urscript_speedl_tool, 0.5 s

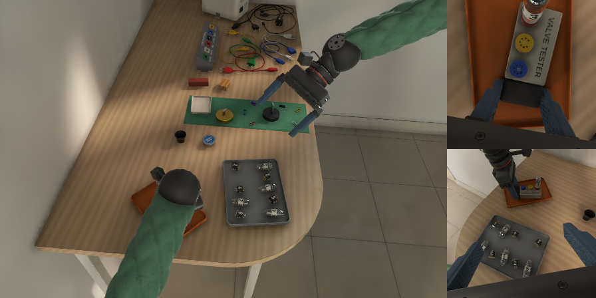R 153 549 594, -67 64 -38, -59 -15 79, 110. L -98 761 425, -12 96 24, 89 0 45, 49. Camera 781, 2 75 66, 100 -3 0

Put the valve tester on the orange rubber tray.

speedl(in_tool([-0.001, 0.001, 0.000, 0.00, 0.00, 0.00]), a=5) # right
rq_move(1) # right
speedl(in_tool([0.003, 0.000, -0.014, 0.00, 0.00, 0.00]), a=5) # left
rq_move(116) # left
